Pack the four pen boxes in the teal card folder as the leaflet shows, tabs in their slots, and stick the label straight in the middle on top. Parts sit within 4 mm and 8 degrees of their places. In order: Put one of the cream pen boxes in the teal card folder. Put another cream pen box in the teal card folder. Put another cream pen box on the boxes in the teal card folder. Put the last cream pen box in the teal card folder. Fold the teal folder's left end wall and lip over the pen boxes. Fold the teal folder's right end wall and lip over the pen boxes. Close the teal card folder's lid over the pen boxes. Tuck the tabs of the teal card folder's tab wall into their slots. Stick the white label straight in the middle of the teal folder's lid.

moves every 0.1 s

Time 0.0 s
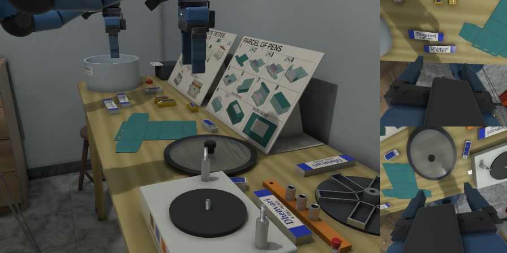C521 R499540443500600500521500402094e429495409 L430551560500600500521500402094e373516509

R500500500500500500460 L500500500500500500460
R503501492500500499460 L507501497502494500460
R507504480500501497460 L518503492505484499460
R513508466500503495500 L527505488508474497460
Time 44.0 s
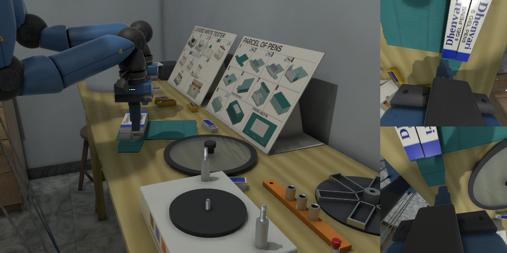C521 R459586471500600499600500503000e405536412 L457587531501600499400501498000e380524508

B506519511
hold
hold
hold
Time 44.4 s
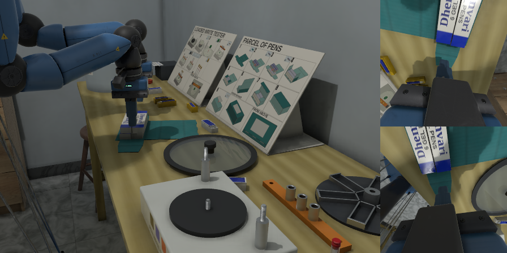C521 R457587476500600499600500505000e403536417 L454586535501600500400501496000e377524513

hold
hold
hold
hold
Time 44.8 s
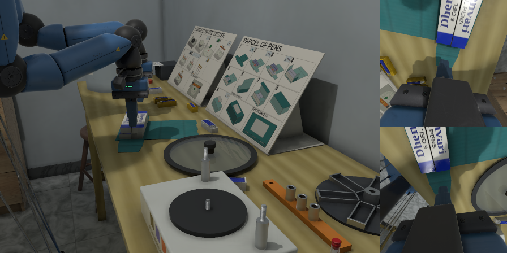C521 R457586476500600499600500505000e404536417 L454587536501600500400501496000e377524513

hold
hold
hold
R499512500 L499512500
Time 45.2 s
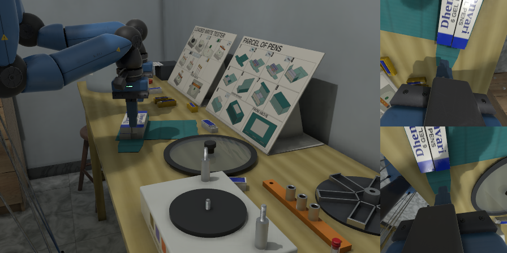C521 R457587475500600500600500505000e404536417 L454586535501600500400501496000e377524513

R499524500 L499525501
R499529499 L500529500
R500528499501501500500 L501527499500500500500
R500522499 L501521499
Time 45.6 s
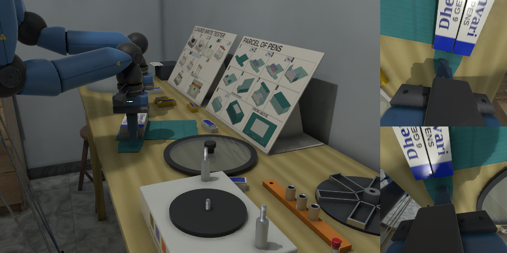C521 R457598476500600500600500504000e403536417 L454598536500600500400500496000e379523513

R499514499 L500514499
R499507499 L499507500
L499502500500500500500
hold
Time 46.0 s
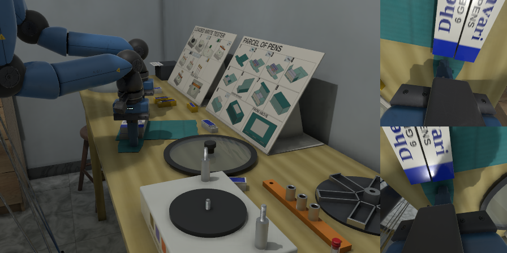C521 R457602475500600500600500504000e403536417 L454602535501600500400501496000e380522514

hold
R499504500 L499504500
R499505500500499500500 L499505500
R498506500500498500500 L494505500500498500500
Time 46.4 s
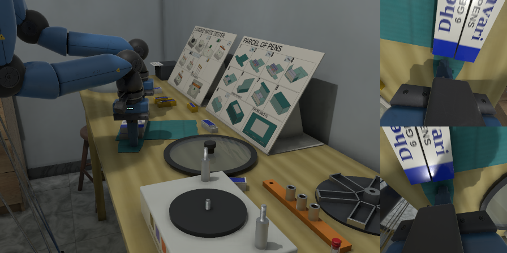C521 R457602475501600500600499504000e403536417 L454602535500600500400500496000e380522514

R497506501500496501500 L488505500500496501500
R495506502500494501500 L482505501500495501500
R494506502500493501500 L479505501500494501500
R493506502500494501500 L479505501499494501500
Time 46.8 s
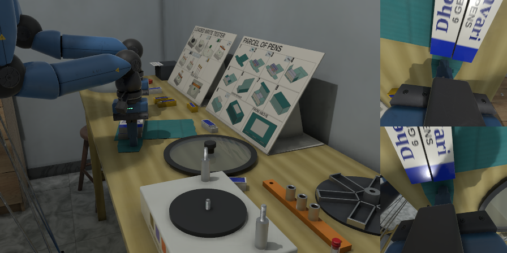C521 R456602476501600501599499512000e403536416 L449602535501600500401501489000e374526512

R494506501500495501500 L483505501499495501500
R495506501 L489505500500497502500
R496504500 L495504500
R497497500 L497497500
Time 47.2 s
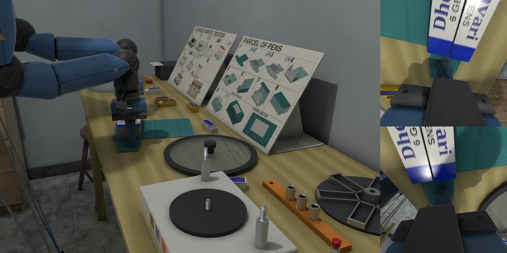C521 R455602476501600501599499516000e403536416 L445602536501600500401501484000e370528512

R497488500 L497488500
R499481501 L499481500
R499482500 L499482500
R500489499 L499489499
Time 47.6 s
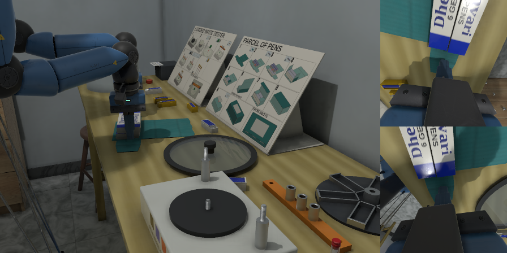C521 R454595477500600501599500516000e402536416 L444595536500600500401500484000e369528511

hold
hold
hold
hold
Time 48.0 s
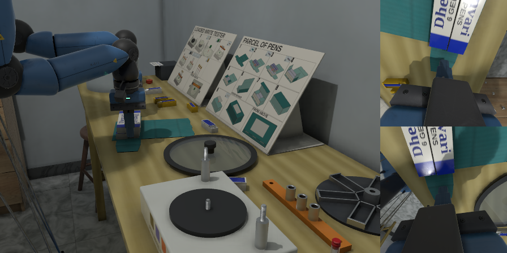C521 R454595476500600501599500516000e402536415 L444595535500600500401500484000e369528511

hold
R499500501
L499500501
L499500501
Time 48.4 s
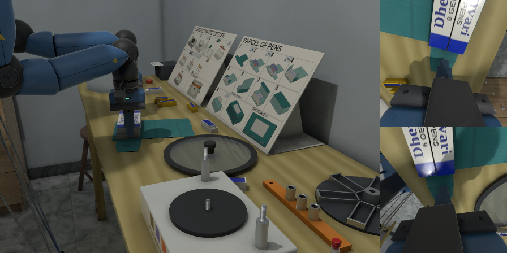C521 R454595477500600501599500516000e402536416 L444595536500600500401500484000e369528511

hold
hold
R502500488499501500500 L500501512500501500500
R504502476 L501502524
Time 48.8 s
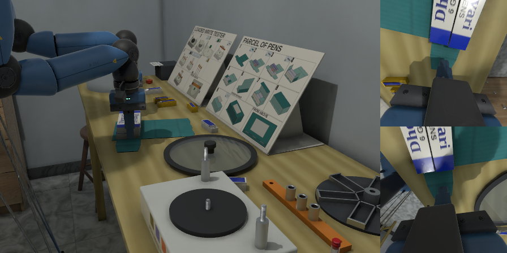C521 R455595473500600500599500516000e401536415 L444595539500600500401500485000e369528512

R505503468500502500500 L502503533500502500500
R505505465500503500500 L502504536500503499500
R504510474 L501509527
R502515487 L500515514
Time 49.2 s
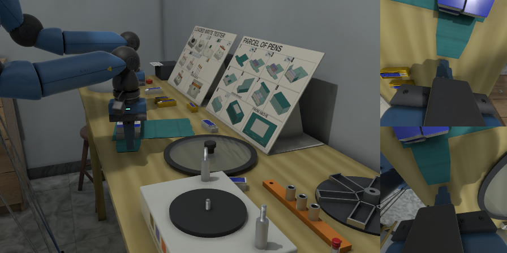C521 R457598461499600500599501513000e395535411 L445599552500600499401500487000e373525518

R500515496 L500515505501500500500
R500511500 L500511499
R500506503 L501506495
R499502505 L501502494
